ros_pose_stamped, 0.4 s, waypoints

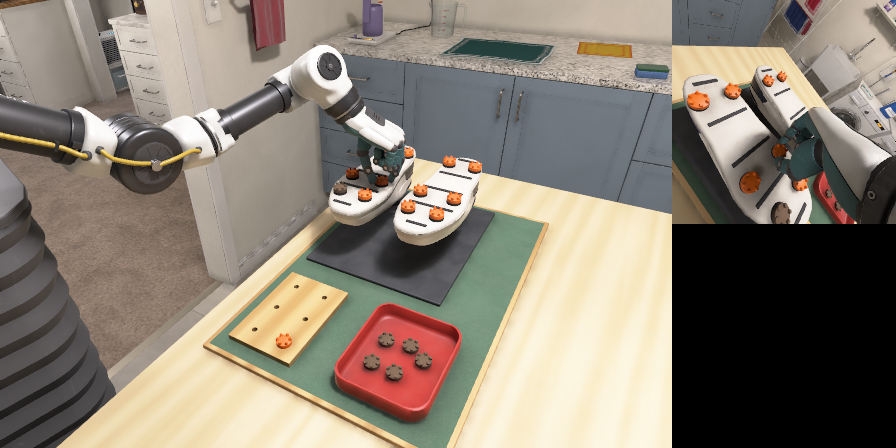R 661 -295 1014, 0 0 -100, 63 -77 0, 8, tips 10 30 124, 16 63 125, 7 44 64, -10 41 57, -22 41 52. Base. Camera 67 -824 1445, 55 62 -56, 73 -69 -4
pose: {position: {x: 0.6606, y: -0.2949, z: 1.0141}, orientation: {x: -0.941, y: -0.337, z: -0.001, w: 0.000}}
gripper: {position: 0.0082}
thumb: {thumb_x: 0.0104, thumb_y: 0.0303, thumb_z: 0.1236}
index: {index_x: 0.0161, index_y: 0.0625, index_z: 0.1247}
middle: {middle_x: 0.0065, middle_y: 0.0444, middle_z: 0.0640}
ring: {ring_x: -0.0098, ring_y: 0.0414, ring_z: 0.0569}
little: {little_x: -0.0216, little_y: 0.0410, little_z: 0.0517}
base: {forward: 0.0000, left: 0.0000, turn_left: 0.000}

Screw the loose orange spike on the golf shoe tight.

pose: {position: {x: 0.6598, y: -0.2953, z: 1.0149}, orientation: {x: -0.983, y: -0.181, z: 0.000, w: 0.002}}
gripper: {position: 0.0000}
thumb: {thumb_x: 0.0202, thumb_y: 0.0503, thumb_z: 0.1176}
index: {index_x: 0.0183, index_y: 0.0445, index_z: 0.1187}
middle: {middle_x: 0.0065, middle_y: 0.0452, middle_z: 0.0633}
ring: {ring_x: -0.0106, ring_y: 0.0420, ring_z: 0.0557}
little: {little_x: -0.0217, little_y: 0.0421, little_z: 0.0505}
base: {forward: -0.0003, left: -0.0004, turn_left: 0.000}
